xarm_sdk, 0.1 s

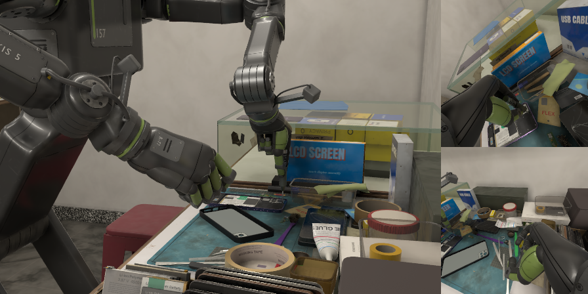R 370 -243 135, 0 65 -76, 100 0 0, 16, tips 17 25 107, 17 69 108, 6 44 74, -10 40 66, -21 39 59. L 430 91 87, 8 5 -100, -5 -100 -5, 2, tips 17 -34 124, 16 -56 126, 6 -45 62, -10 -44 55, -20 -38 54. Base. Camera 609 -901 349, -29 93 -21, 95 30 -1
right.set_servo_cartesian([370.3, -243.2, 135.0, 179.9, -40.2, 90.0])
right.set_gripper_position(141)
right.move_thumb(17.2, 25.3, 106.5)
right.move_index(17.2, 68.7, 107.6)
right.move_middle(6.4, 43.8, 74.0)
right.move_ring(-9.6, 40.0, 66.1)
right.move_little(-21.1, 39.1, 59.4)
left.set_servo_cartesian([430.2, 91.3, 86.6, -177.1, -4.2, -2.8])
left.set_gripper_position(14)
left.move_thumb(17.0, -34.0, 124.0)
left.move_index(16.2, -55.8, 125.7)
left.move_middle(6.5, -45.3, 62.0)
left.move_ring(-10.0, -43.7, 55.4)
left.move_little(-20.4, -38.3, 54.4)
base.move(0.0, 0.0, 0.0)

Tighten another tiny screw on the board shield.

right.set_servo_cartesian([370.0, -243.3, 135.1, 179.8, -40.2, 90.0])
right.set_gripper_position(144)
right.move_thumb(17.4, 24.7, 106.6)
right.move_index(17.4, 69.2, 107.7)
right.move_middle(6.4, 43.7, 73.3)
right.move_little(-21.4, 39.5, 59.0)
left.set_servo_cartesian([430.8, 91.3, 85.1, -177.1, -4.2, -2.8])
left.set_gripper_position(0)
left.move_thumb(18.1, -52.1, 118.0)
left.move_index(20.1, -36.5, 117.5)
left.move_ring(-10.2, -43.8, 55.2)
left.move_little(-19.8, -38.3, 54.5)
base.move(0.2, 0.0, 0.0)
